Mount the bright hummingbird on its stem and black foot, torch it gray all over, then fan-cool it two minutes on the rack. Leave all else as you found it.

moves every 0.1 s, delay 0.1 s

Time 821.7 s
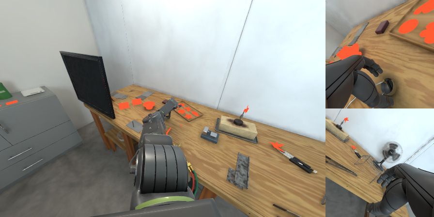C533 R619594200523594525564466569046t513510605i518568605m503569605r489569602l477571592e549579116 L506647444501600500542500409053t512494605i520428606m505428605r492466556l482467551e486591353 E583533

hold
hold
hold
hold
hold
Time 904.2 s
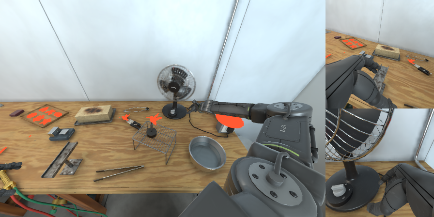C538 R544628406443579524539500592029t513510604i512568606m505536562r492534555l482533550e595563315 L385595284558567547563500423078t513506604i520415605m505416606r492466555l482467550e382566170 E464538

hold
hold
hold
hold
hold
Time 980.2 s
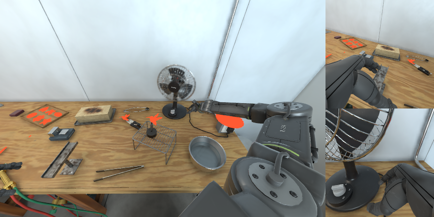C538 R544628406443579524539500592029t513510604i512568606m505536562r492534555l482533550e595563315 L385595284558567547563500423078t513506604i520415605m505416606r492466555l482467550e382566170 E464538

hold
hold
hold
hold
hold
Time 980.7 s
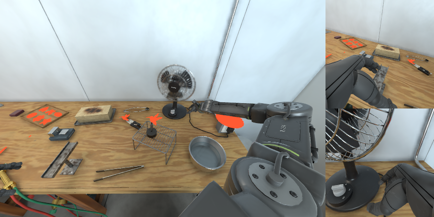C538 R544628406443579524539500592029t513510604i512568606m505536562r492534555l482533550e595563315 L385595284558567547563500423078t513506604i520415605m505416606r492466555l482467550e382566170 E464538

hold
hold
hold
hold
hold
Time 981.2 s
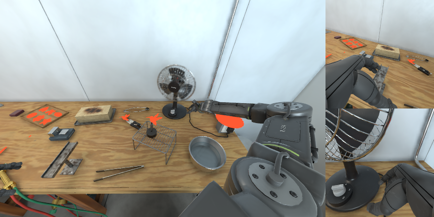C538 R544628406443579524539500592029t513510604i512568606m505536562r492534555l482533550e595563315 L385595284558567547563500423078t513506604i520415605m505416606r492466555l482467550e382566170 E464538

hold
hold
hold
hold
hold
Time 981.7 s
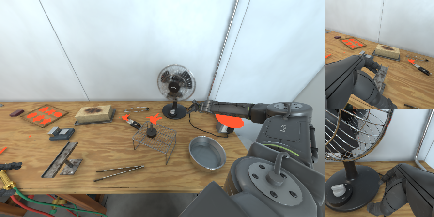C538 R544628406443579524539500592029t513510604i512568606m505536562r492534555l482533550e595563315 L385595284558567547563500423078t513506604i520415605m505416606r492466555l482467550e382566170 E464538

hold
hold
hold
hold
hold
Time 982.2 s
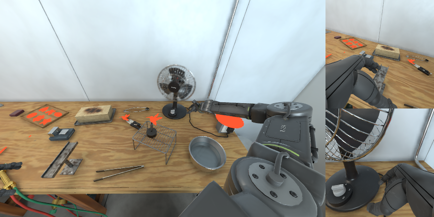C538 R544628406443579524539500592029t513510604i512568606m505536562r492534555l482533550e595563315 L385595284558567547563500423078t513506604i520415605m505416606r492466555l482467550e382566170 E464538

hold
hold
hold
hold
hold
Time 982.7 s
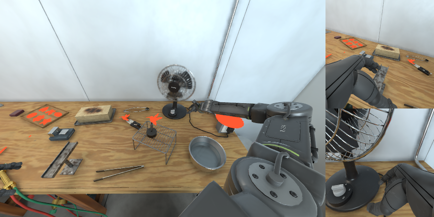C538 R544628406443579524539500592029t513510604i512568606m505536562r492534555l482533550e595563315 L385595284558567547563500423078t513506604i520415605m505416606r492466555l482467550e382566170 E464538

hold
hold
hold
hold
hold
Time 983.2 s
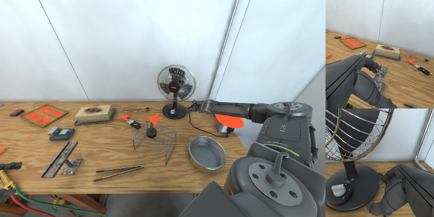C538 R544628406443579524539500592029t513510604i512568606m505536562r492534555l482533550e595563315 L385595284558567547563500423078t513506604i520415605m505416606r492466555l482467550e382566170 E464538

hold
hold
hold
hold
hold
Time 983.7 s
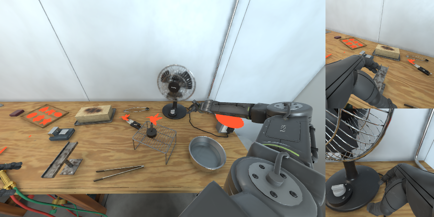C538 R544628406443579524539500592029t513510604i512568606m505536562r492534555l482533550e595563315 L385595284558567547563500423078t513506604i520415605m505416606r492466555l482467550e382566170 E464538

hold
hold
hold
hold
hold
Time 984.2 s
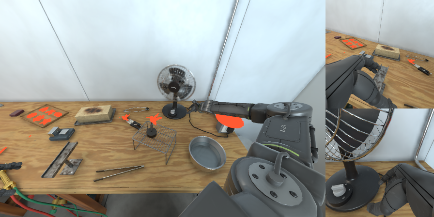C538 R544628406443579524539500592029t513510604i512568606m505536562r492534555l482533550e595563315 L385595284558567547563500423078t513506604i520415605m505416606r492466555l482467550e382566170 E464538

hold
hold
hold
hold
hold
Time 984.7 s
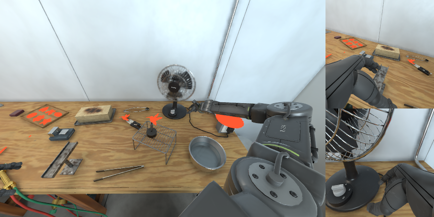C538 R544628406443579524539500592029t513510604i512568606m505536562r492534555l482533550e595563315 L385595284558567547563500423078t513506604i520415605m505416606r492466555l482467550e382566170 E464538

hold
hold
hold
hold
hold
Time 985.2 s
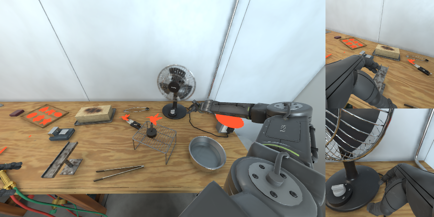C538 R544628406443579524539500592029t513510604i512568606m505536562r492534555l482533550e595563315 L385595284558567547563500423078t513506604i520415605m505416606r492466555l482467550e382566170 E464538

hold
hold
hold
hold
hold
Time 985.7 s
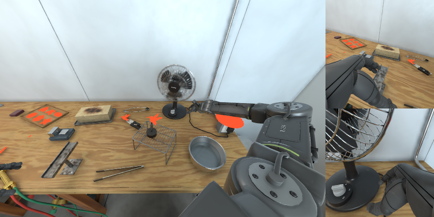C538 R544628406443579524539500592029t513510604i512568606m505536562r492534555l482533550e595563315 L385595284558567547563500423078t513506604i520415605m505416606r492466555l482467550e382566170 E464538

hold
hold
hold
hold
hold
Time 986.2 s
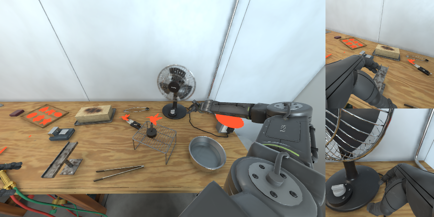C538 R544628406443579524539500592029t513510604i512568606m505536562r492534555l482533550e595563315 L385595284558567547563500423078t513506604i520415605m505416606r492466555l482467550e382566170 E464538

hold
hold
hold
hold
hold
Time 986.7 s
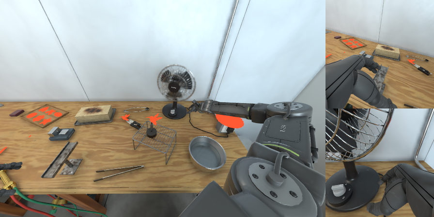C538 R544628406443579524539500592029t513510604i512568606m505536562r492534555l482533550e595563315 L385595284558567547563500423078t513506604i520415605m505416606r492466555l482467550e382566170 E464538

hold
hold
hold
hold
hold
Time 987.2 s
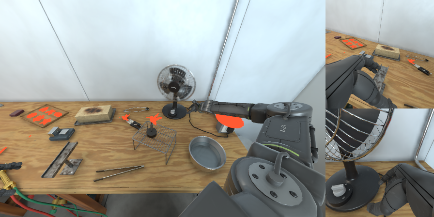C538 R544628406443579524539500592029t513510604i512568606m505536562r492534555l482533550e595563315 L385595284558567547563500423078t513506604i520415605m505416606r492466555l482467550e382566170 E464538

hold
hold
hold
hold
hold
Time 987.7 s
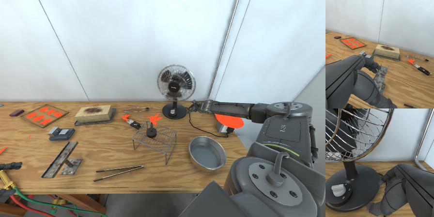C538 R544628406443579524539500592029t513510604i512568606m505536562r492534555l482533550e595563315 L385595284558567547563500423078t513506604i520415605m505416606r492466555l482467550e382566170 E464538

hold
hold
hold
hold
hold
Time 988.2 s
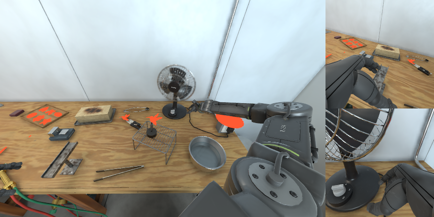C538 R544628406443579524539500592029t513510604i512568606m505536562r492534555l482533550e595563315 L385595284558567547563500423078t513506604i520415605m505416606r492466555l482467550e382566170 E464538

hold
hold
hold
hold
hold
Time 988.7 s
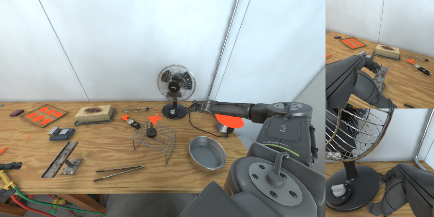C538 R544628406443579524539500592029t513510604i512568606m505536562r492534555l482533550e595563315 L385595284558567547563500423078t513506604i520415605m505416606r492466555l482467550e382566170 E464538

hold
hold
hold
hold
hold
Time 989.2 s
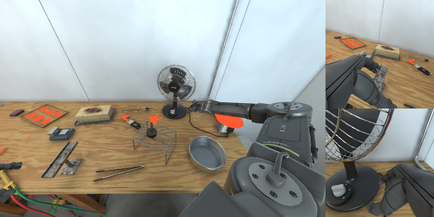C538 R544628406443579524539500592029t513510604i512568606m505536562r492534555l482533550e595563315 L385595284558567547563500423078t513506604i520415605m505416606r492466555l482467550e382566170 E464538

hold
hold
hold
hold
hold
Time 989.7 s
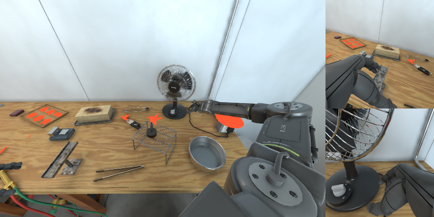C538 R544628406443579524539500592029t513510604i512568606m505536562r492534555l482533550e595563315 L385595284558567547563500423078t513506604i520415605m505416606r492466555l482467550e382566170 E464538

hold
hold
hold
hold
hold
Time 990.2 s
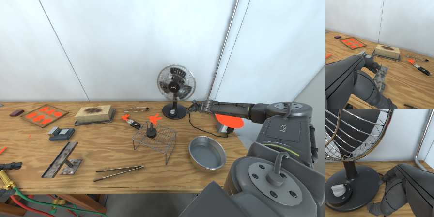C538 R544628406443579524539500592029t513510604i512568606m505536562r492534555l482533550e595563315 L385595284558567547563500423078t513506604i520415605m505416606r492466555l482467550e382566170 E464538

hold
hold
hold
hold
hold
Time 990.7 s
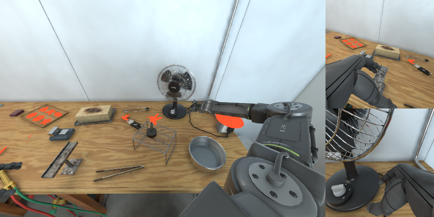C538 R544628406443579524539500592029t513510604i512568606m505536562r492534555l482533550e595563315 L385595284558567547563500423078t513506604i520415605m505416606r492466555l482467550e382566170 E464538

hold
hold
hold
hold
hold
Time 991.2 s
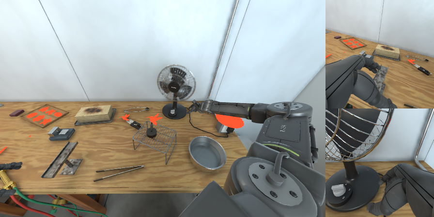C538 R544628406443579524539500592029t513510604i512568606m505536562r492534555l482533550e595563315 L385595284558567547563500423078t513506604i520415605m505416606r492466555l482467550e382566170 E464538

hold
hold
hold
hold
hold
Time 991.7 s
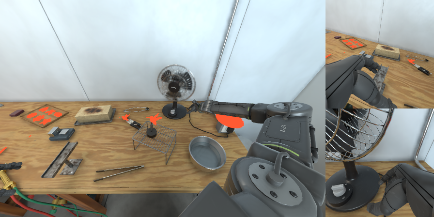C538 R544628406443579524539500592029t513510604i512568606m505536562r492534555l482533550e595563315 L385595284558567547563500423078t513506604i520415605m505416606r492466555l482467550e382566170 E464538

hold
hold
hold
hold
hold
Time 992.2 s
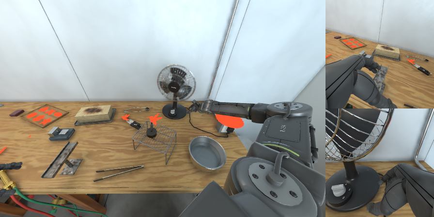C538 R544628406443579524539500592029t513510604i512568606m505536562r492534555l482533550e595563315 L385595284558567547563500423078t513506604i520415605m505416606r492466555l482467550e382566170 E464538

hold
hold
hold
hold
hold
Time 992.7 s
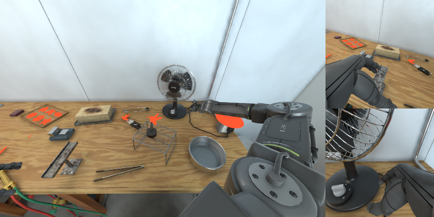C538 R544628406443579524539500592029t513510604i512568606m505536562r492534555l482533550e595563315 L385595284558567547563500423078t513506604i520415605m505416606r492466555l482467550e382566170 E464538

hold
hold
hold
hold
hold
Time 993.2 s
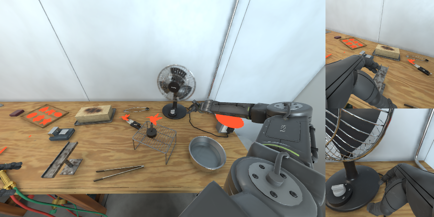C538 R544628406443579524539500592029t513510604i512568606m505536562r492534555l482533550e595563315 L385595284558567547563500423078t513506604i520415605m505416606r492466555l482467550e382566170 E464538

hold
hold
hold
hold
hold
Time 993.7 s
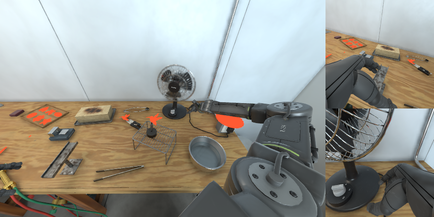C538 R544628406443579524539500592029t513510604i512568606m505536562r492534555l482533550e595563315 L385595284558567547563500423078t513506604i520415605m505416606r492466555l482467550e382566170 E464538

hold
hold
hold
hold
hold
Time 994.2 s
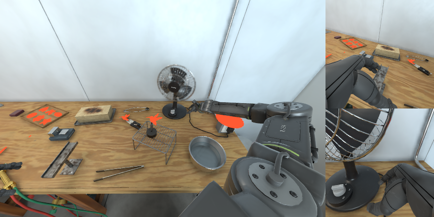C538 R544628406443579524539500592029t513510604i512568606m505536562r492534555l482533550e595563315 L385595284558567547563500423078t513506604i520415605m505416606r492466555l482467550e382566170 E464538

hold
hold
hold
hold
hold
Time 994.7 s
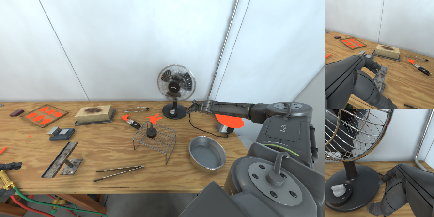C538 R544628406443579524539500592029t513510604i512568606m505536562r492534555l482533550e595563315 L385595284558567547563500423078t513506604i520415605m505416606r492466555l482467550e382566170 E464538

hold
hold
hold
hold
hold
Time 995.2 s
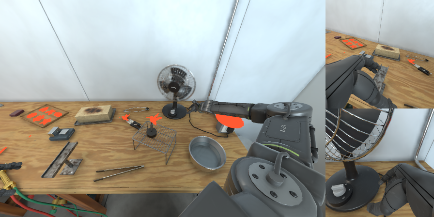C538 R544628406443579524539500592029t513510604i512568606m505536562r492534555l482533550e595563315 L385595284558567547563500423078t513506604i520415605m505416606r492466555l482467550e382566170 E464538

hold
hold
hold
hold
hold
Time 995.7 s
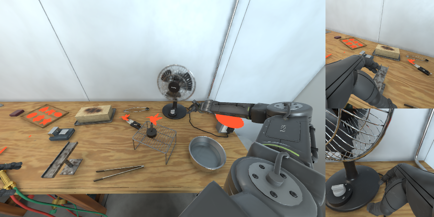C538 R544628406443579524539500592029t513510604i512568606m505536562r492534555l482533550e595563315 L385595284558567547563500423078t513506604i520415605m505416606r492466555l482467550e382566170 E464538

hold
hold
hold
hold
hold
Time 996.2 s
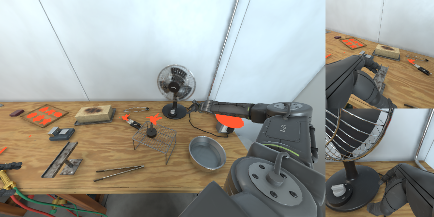C538 R544628406443579524539500592029t513510604i512568606m505536562r492534555l482533550e595563315 L385595284558567547563500423078t513506604i520415605m505416606r492466555l482467550e382566170 E464538

hold
hold
hold
hold
hold
